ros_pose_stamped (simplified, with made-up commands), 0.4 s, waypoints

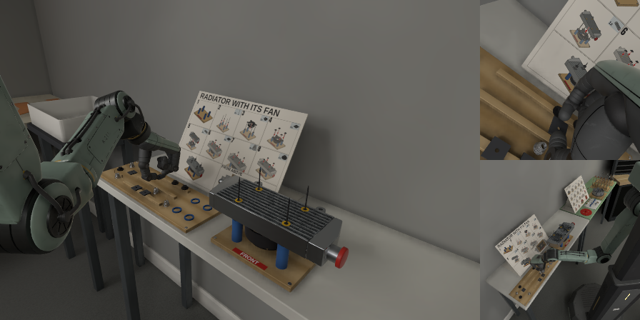R 112 547 43, 0 0 -100, 59 81 0, 8, tips 22 36 129, 24 74 131, 8 53 78, -13 50 69. Base. Camera 384 -228 445, -5 92 -39, 100 7 4
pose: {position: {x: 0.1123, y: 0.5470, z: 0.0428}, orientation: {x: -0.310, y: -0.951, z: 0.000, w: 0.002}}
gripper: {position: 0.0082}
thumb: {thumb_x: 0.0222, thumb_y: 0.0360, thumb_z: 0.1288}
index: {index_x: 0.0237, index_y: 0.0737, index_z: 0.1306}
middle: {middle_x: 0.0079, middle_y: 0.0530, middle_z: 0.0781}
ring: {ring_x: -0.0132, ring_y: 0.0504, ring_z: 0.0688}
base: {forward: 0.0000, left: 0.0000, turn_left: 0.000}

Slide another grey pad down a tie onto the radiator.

pose: {position: {x: 0.2290, y: 0.4558, z: 0.1031}, orientation: {x: -0.321, y: -0.947, z: 0.003, w: 0.001}}
gripper: {position: 0.0000}
thumb: {thumb_x: 0.0222, thumb_y: 0.0389, thumb_z: 0.1269}
index: {index_x: 0.0239, index_y: 0.0704, index_z: 0.1290}
middle: {middle_x: 0.0079, middle_y: 0.0525, middle_z: 0.0784}
ring: {ring_x: -0.0132, ring_y: 0.0501, ring_z: 0.0693}
base: {forward: -0.0002, left: 0.0000, turn_left: 0.000}
